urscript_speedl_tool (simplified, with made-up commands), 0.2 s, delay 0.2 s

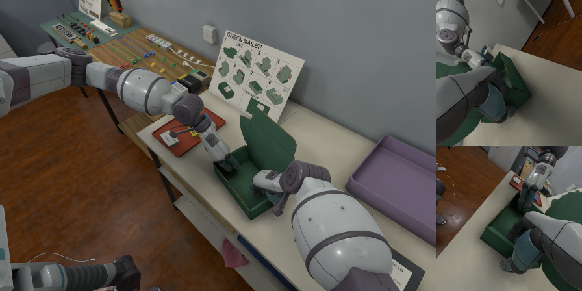R 109 751 399, 9 100 -4, -60 9 80, 52, tips 22 22 153, 30 95 154, 6 94 154. L -18 741 558, 34 92 17, -53 4 85, 17, tips 22 -41 152, 29 -79 154, 6 -77 154. Base. Camera 778, -6 75 65, 100 7 0

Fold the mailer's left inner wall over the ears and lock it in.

right: speedl(in_tool([0.000, 0.000, 0.000, 0.00, 0.00, 0.00]), a=5)
right: rq_move(119)
right: set_thumb([0.000, 0.000, 0.000])
right: set_index([0.000, 0.000, 0.000])
right: set_middle([0.000, 0.000, 0.000])
left: speedl(in_tool([0.000, 0.000, 0.000, 0.00, 0.00, 0.00]), a=5)
left: rq_move(249)
left: set_thumb([-0.010, 0.115, 0.040])
left: set_index([-0.004, -0.063, 0.020])
left: set_middle([-0.008, -0.043, 0.016])
set_base([0.000, 0.000, 0.00])
